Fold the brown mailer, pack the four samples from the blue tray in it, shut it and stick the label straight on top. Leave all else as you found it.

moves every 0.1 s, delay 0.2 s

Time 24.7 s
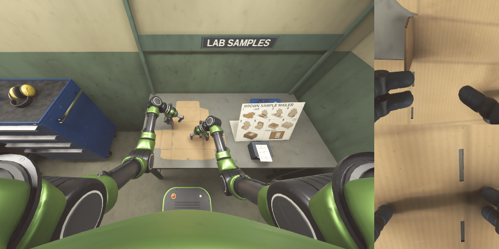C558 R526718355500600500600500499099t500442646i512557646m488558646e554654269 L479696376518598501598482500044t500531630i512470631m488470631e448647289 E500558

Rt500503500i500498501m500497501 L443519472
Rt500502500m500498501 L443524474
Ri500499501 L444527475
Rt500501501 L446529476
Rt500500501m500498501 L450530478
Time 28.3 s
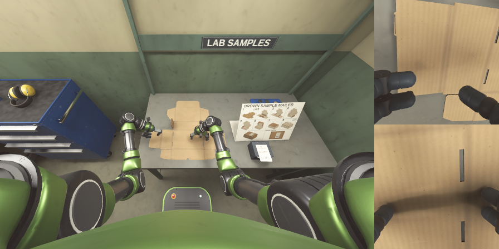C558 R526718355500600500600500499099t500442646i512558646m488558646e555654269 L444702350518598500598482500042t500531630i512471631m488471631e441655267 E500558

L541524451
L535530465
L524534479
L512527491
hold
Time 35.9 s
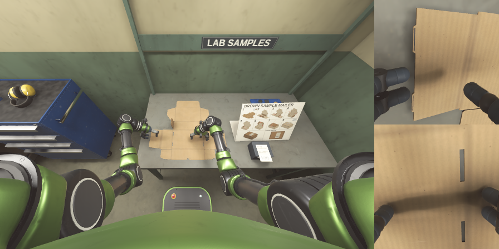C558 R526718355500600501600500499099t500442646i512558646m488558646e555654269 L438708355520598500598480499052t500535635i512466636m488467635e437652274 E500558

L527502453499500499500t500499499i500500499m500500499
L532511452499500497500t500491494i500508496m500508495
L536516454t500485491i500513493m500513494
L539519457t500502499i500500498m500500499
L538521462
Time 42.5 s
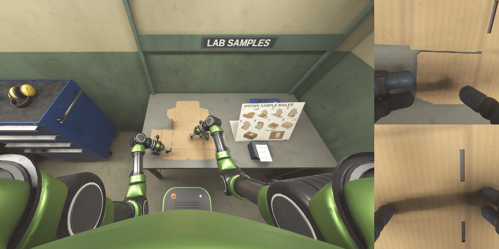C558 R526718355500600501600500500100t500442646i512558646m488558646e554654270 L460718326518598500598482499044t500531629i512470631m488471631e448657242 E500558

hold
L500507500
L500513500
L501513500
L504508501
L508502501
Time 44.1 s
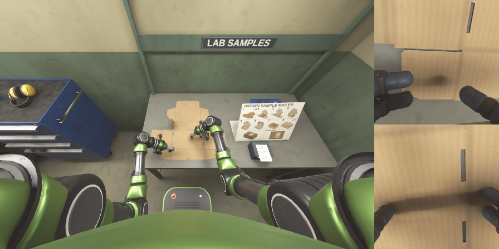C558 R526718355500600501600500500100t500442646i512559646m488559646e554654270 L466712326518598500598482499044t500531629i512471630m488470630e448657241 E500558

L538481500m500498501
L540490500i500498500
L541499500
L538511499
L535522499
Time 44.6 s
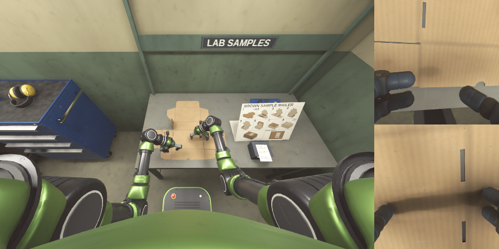C558 R526718355500600501600500500100t500441646i512558646m488559646e554654270 L478704326517598500598483499044t500531629i512471630m488470631e447657240 E500558

L530532500
L527537500
L520534500
L514523500
L509495500
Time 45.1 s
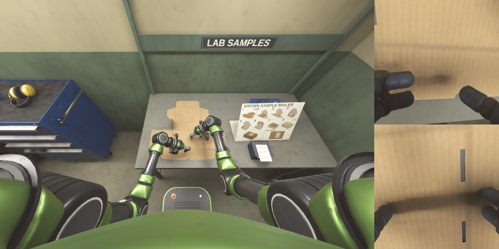C558 R526718355500600501600500500100t500441646i512558646m488559646e554654270 L493714326518598500598482499044t500531629i512470630m488470631e446657242 E500558

L507467500
L504446500
L501441499
L500455499
hold
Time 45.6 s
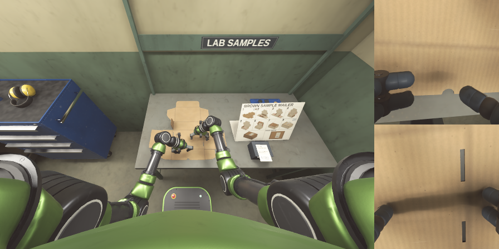C558 R526718355500600501600500500100t500441646i512558646m488559646e554654270 L496707326518598500598482499044t500531629i512470630m488470631e446657243 E500558

L500491500
hold
hold
hold
L485504500
L469507500500499500500
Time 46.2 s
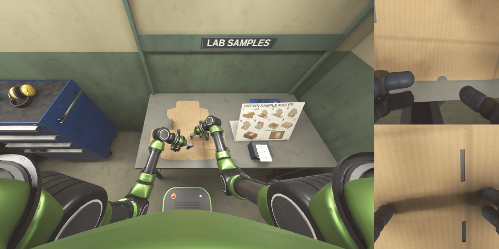C558 R526718355500600501600500500100t500441646i512558646m488559646e554654270 L496698326518598500598482499044t500531629i512470630m488470631e446658243 E500558

L452508499
L444505499
L439502499
L439501499
L443504499
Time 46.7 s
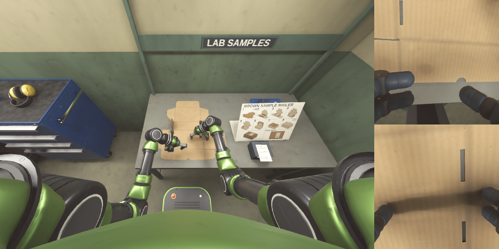C558 R526718355500600501600500500100t500441646i512558646m488559646e554654270 L484700326519598500598481500044t500531629i512470630m488470631e446657240 E500558

L451511500
L466523500
L481535500
L492543500
L497544500
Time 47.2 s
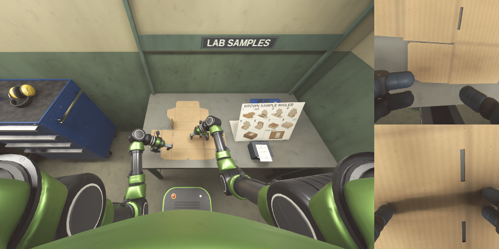C558 R526718355500600501600500500100t500441646i512558646m488559646e554654270 L462703326519598500598481500044t500531629i512470630m488470631e448657241 E500558

L499532499
hold
L500506500
hold
hold
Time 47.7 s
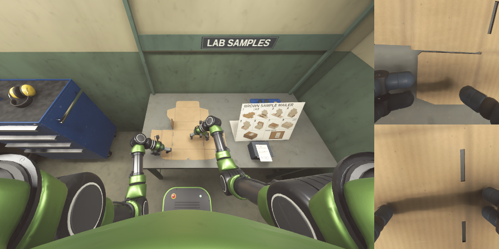C558 R526718355500600501600500500100t500441646i512558646m488559646e554654270 L460718325518598500598482500044t500531629i512470630m488470631e448657241 E500558

hold
L500507500
L500513500
L502513500
L504508501
L507503501
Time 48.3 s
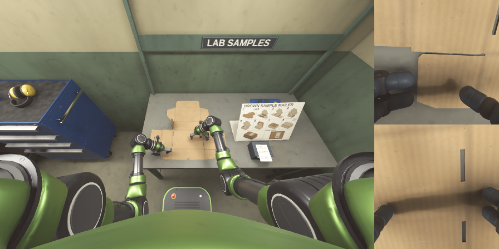C558 R526718355500600501600500500100t500441646i512558646m488559646e554654270 L460719325518598500598482500044t500531629i512470630m488470631e448657241 E500558

L508500500
L509500500
L509499499
L507498499i500502500
L506495499m500504499
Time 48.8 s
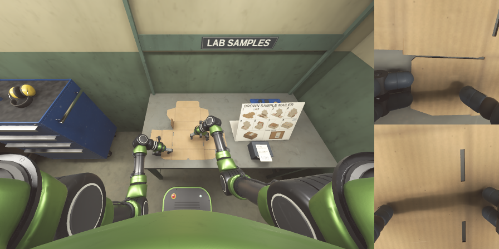C558 R526718355500600501600500500100t500442646i512558646m488559646e554654270 L462722326518598500598482500046t500531629i512469630m488468631e448657242 E500558

L506488500i500505500m500505499
L507480500i500506499m500507498
L511473500i500508499
L516469500i500509498m500509498
L523468500i500510498m500510497
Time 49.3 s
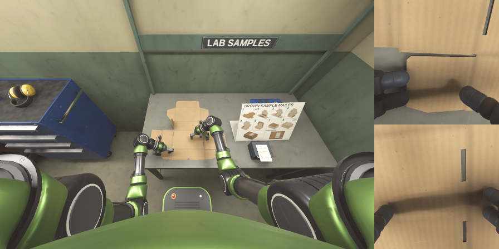C558 R526718355500600501600500500100t500442646i512559646m488559646e555654270 L464718326518598500598482500049t500531629i512465632m488465632e448657241 E500558

L527469500i500501499m500501500
L533474500i500498500m500498501
L537481500i500497501
L540490500m500498501
L541499500
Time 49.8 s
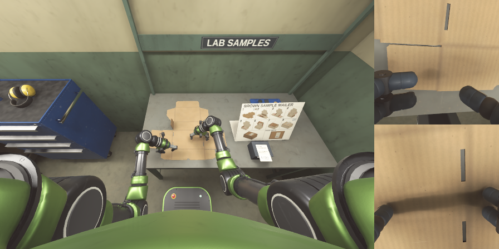C558 R525718355500600501600500500100t500442646i512559646m488559646e554654270 L472706326518598500598482500042t500531629i512472630m488472630e447657239 E500558

L538512500i500499500m500499500
L535523500
L530533500
L526537500
L520533499
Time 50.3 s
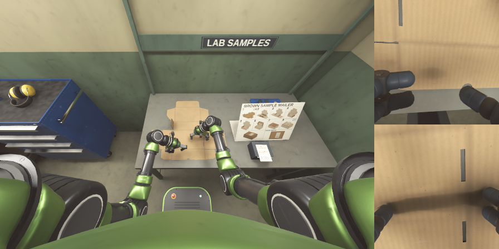C558 R526718355500600501600500500100t500442646i512559646m488559646e554654270 L486706326517598500598483500044t500531629i512471631m488470631e446657241 E500558

L514522499
L509495500
L507467500
L504446500
L502440500
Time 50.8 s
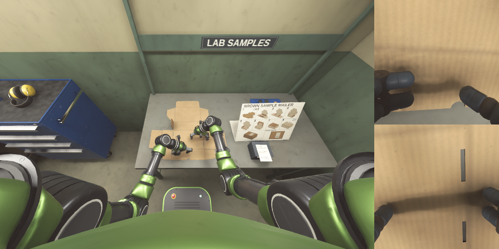C558 R526718355500600501600500500100t500442646i512559646m488559646e554654270 L495718325518598500598482500044t500531629i512470631m488470631e446658243 E500558

L500455500
L499475500
hold
hold
hold
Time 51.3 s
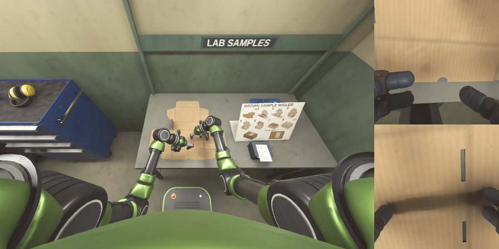C558 R526718355500600501600500500100t500442646i512559646m488559646e554654270 L496699326518598501598482500044t500531629i512470631m488470631e446658243 E500558

L485504500
L470507499
L453507499
L444504499
L439502499
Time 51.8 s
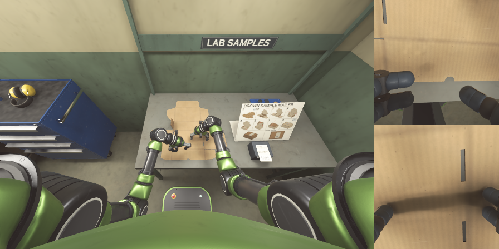C558 R525718355500600501600500500100t500442646i512559646m488559646e554654270 L491700326518598500598482500044t500531629i512470631m488470631e446657242 E500558

L438502499
L443505499
L451511499
L467523499
L482535499
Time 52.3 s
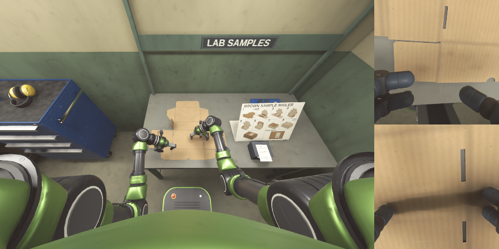C558 R526718355500600501600500500100t500442646i512559646m488559646e554654270 L469701325519598501598481500044t500531629i512470631m488470631e447657240 E500558

L493543500
L497544500
L498532500
hold
hold
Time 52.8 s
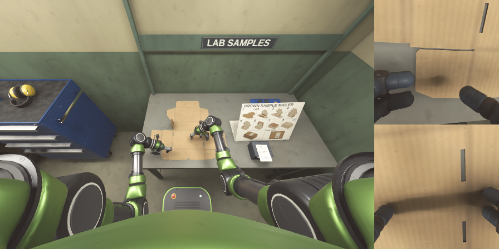C558 R526718355500600501600500500100t500442646i512559646m488559646e554654270 L460715325518598500598482500044t500531629i512470631m488470631e448657241 E500558

hold
hold
L500507500
L500514500
L502514500
L504508500
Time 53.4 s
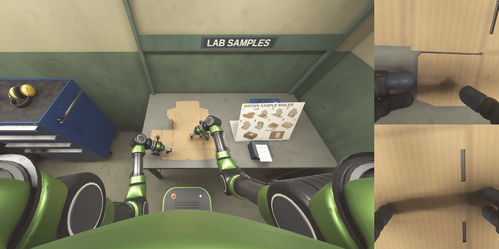C558 R526718355500600501600500500100t500442646i512559646m488559646e554654270 L460718325518598500598482500044t500531629i512470631m488470631e448657241 E500558

L507502500
L508500500
L509500500
L509500500
L508498500
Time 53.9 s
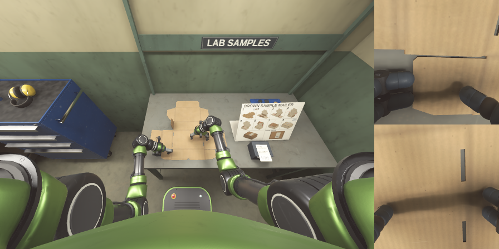C558 R526718355500600501600500500100t500442646i512559646m488559646e554654270 L462722325518598500598482500045t500531629i512470631m488470631e448657241 E500558

L507495500i500504499
L507488500i500506499m500506499
L508481500i500507499m500507499
L511473500i500509498m500508498
L515469500m500509498
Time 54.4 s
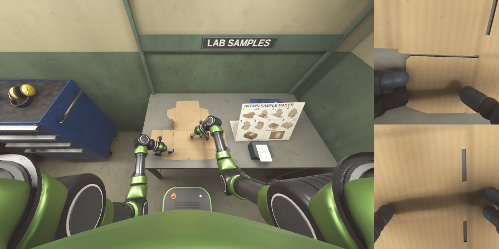C558 R526718355500600501600500500101t500442646i512560646m488560646e555654270 L464720325518598500598482500049t500531629i512465631m488465632e448657240 E500558

L521467500i500501500m500511497
L528469500i500498501m500513497
L535474500m500514497
L541482500m500514497
L544492500
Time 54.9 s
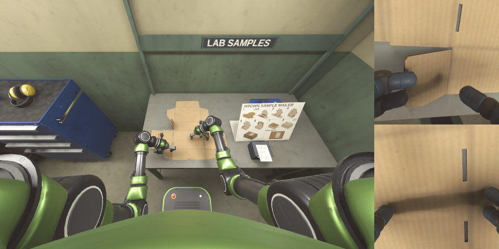C558 R526718355500600501600500500101t500442646i512560646m488560646e555654270 L469708325517599500599483500046t500531629i512472630m488465631e448657239 E500558

L544502500i500497501m500507500
L539512501m500496502
L534522500m500493503
L530532500
L526537500m500496501
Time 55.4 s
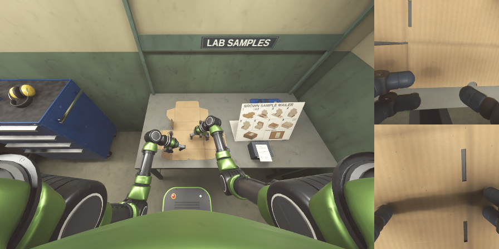C558 R525718355500600501600500500101t500441645i512559646m488559646e554654270 L485705325517599500599483500041t500531629i512470631m488477629e446657240 E500558

L520533500
L514522500
L509494500
L507467500
L504446500
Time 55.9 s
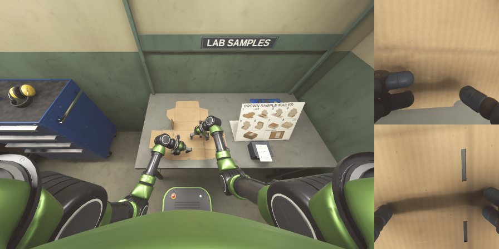C558 R526718355500600501600500500101t500441645i512559646m488559646e554654270 L495718325518598500598482500044t500531629i512470631m488470631e446658243 E500558

L502441499
L500455499
hold
hold
hold
